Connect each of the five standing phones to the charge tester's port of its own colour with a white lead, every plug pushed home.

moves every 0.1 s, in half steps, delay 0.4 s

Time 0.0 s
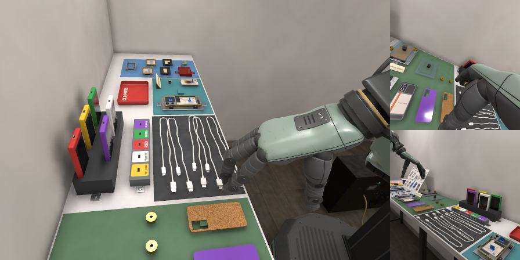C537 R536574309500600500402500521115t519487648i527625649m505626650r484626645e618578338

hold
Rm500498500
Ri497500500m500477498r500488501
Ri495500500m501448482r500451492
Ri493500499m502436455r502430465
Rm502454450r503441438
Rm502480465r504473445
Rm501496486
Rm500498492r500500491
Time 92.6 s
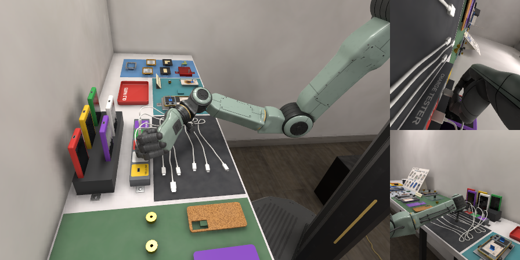C537 R464617375407534484515494401000t522549628i525562629m508552577r486550569e595606412

R500504500
R500502500
hold
hold
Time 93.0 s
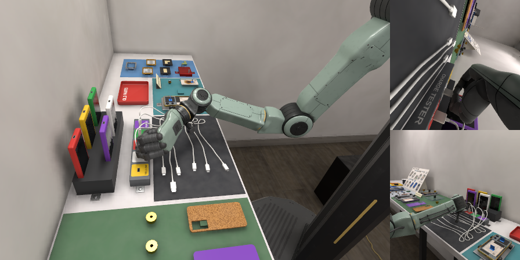C537 R464617375407534484515494401000t522549628i525562629m508554575r486551568e595606413

hold
Rt503518488i504484488m500500502r500499502
Rt501501496i500501497m500498508r500497507
Rt500488502i498514501m500496510r500498508
Rt501485503i498517502m500499510r500499507
Rt502485502i498516502r500500506
Rt500493500i499506501m499501504
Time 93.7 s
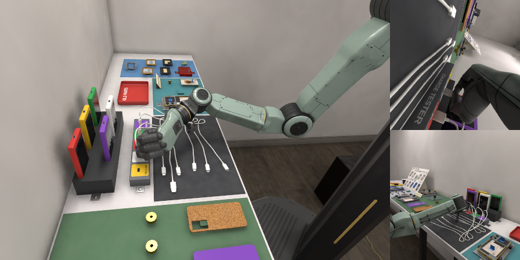C537 R464617376407534484515494401000t522549628i525562629m508554577r486551569e595606413

Rt500498499i499500500
Ri500498500
R502498501
R506496499t500500501i500499500
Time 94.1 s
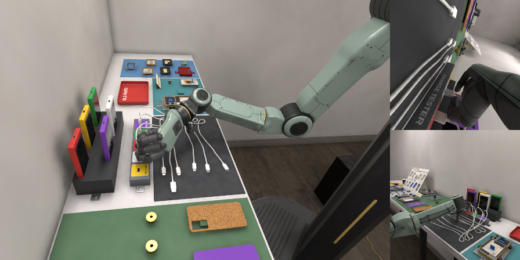C537 R464617375407534483515494401012t522535629i523579630m508552588r486549578e595606412

R516496500
R526494500
R536484501
R544472503498502499500
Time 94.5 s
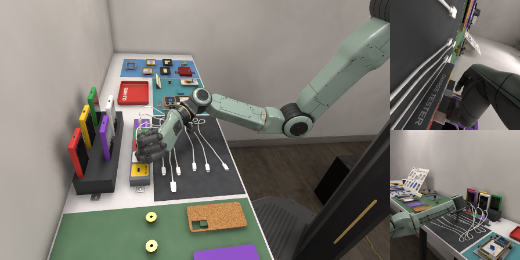C537 R464617375407534484515494401012t523534628i523578631m507552589r486549580e596606412

R550462502492510488500
R551456501483520476500
R541464497479524469500
R528474494478526467500
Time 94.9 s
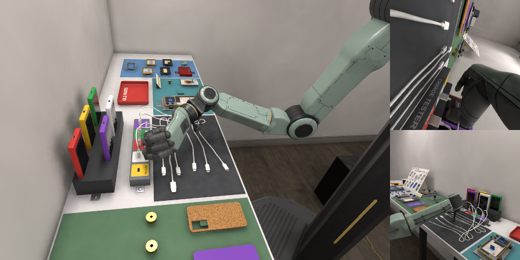C537 R472613376407534484514493401011t522534629i523578631m507552589r486549580e603609412

R518480494478528467500
R515484491477530465500
R515486489477528465500
R513488490477530465500
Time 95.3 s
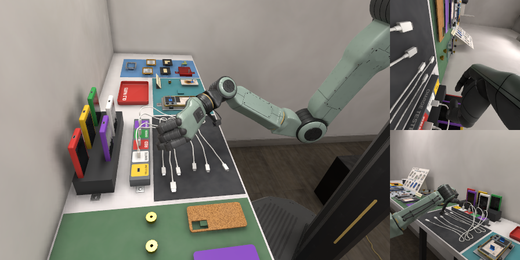C537 R482606376416555495491476403011t522534629i523578631m507552589r486549580e609610411

R512490489476530463500
R511492486473532460500
R511496483472534459500
R510498482473536457500
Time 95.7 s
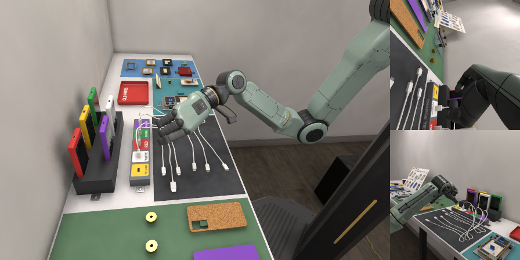C537 R485604374431572500466467412011t522534629i523578631m507552589r486549580e608610409

R508502481472536456500
R508508478470536455500
R508514475471538453500
R507520472471538453500
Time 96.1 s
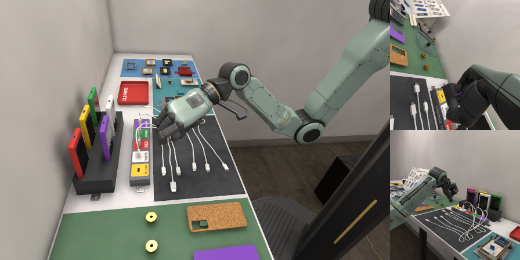C537 R489604371456590498434467432011t522534629i523578631m507552589r486549580e601608407

R507530469470538455500
R507542469472536456500
R506560471478528467500
R504574473485518477500
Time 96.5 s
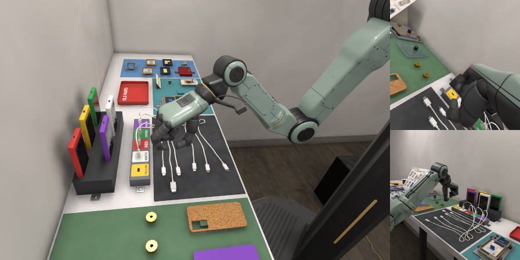C537 R492607364488598484410483461011t522534629i523578631m507552589r486549580e594605404

R504566483493510489500
R502546494
R500522500499500502500
hold
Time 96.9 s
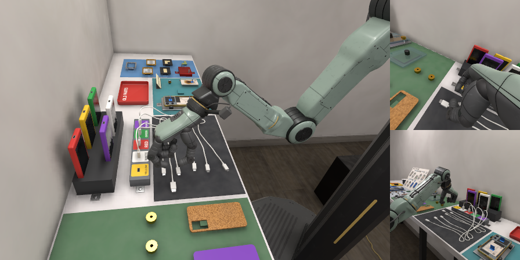C537 R494620357509594468402503483011t522534629i523578631m507552589r486549580e593605402

hold
R500500500
hold
hold
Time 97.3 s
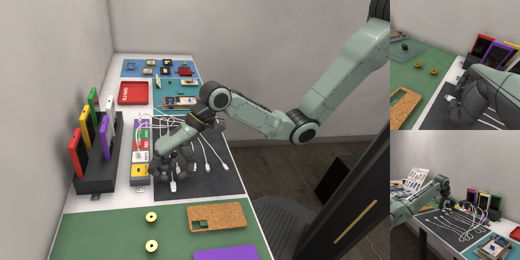C537 R494626356509594467401504484011t522534629i523578631m507552589r486549580e595606403

R502512501
R500524503
R499528502
R500524500
R500518500
R500510500
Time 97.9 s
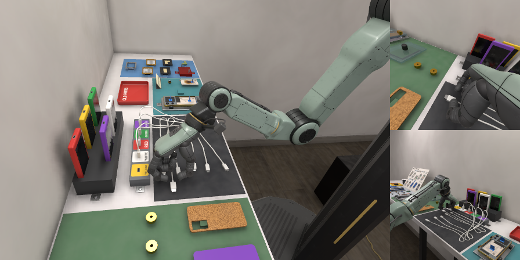C537 R494628356509594467401504484011t522534629i523578631m507552589r486549580e596606403

R500506500
R500506500500500500500
hold
Rt500501499
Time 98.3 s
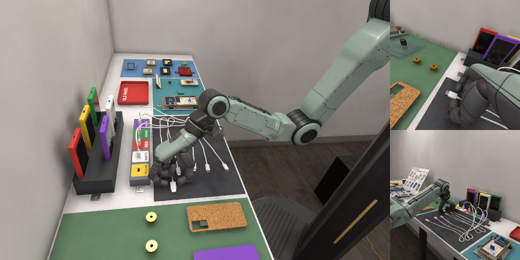C537 R494633357509594467401504484011t522534629i523578631m507552589r486549580e597607403

Ri500498500
Rt500505500i501495500
hold
Ri501495500
Ri500495500
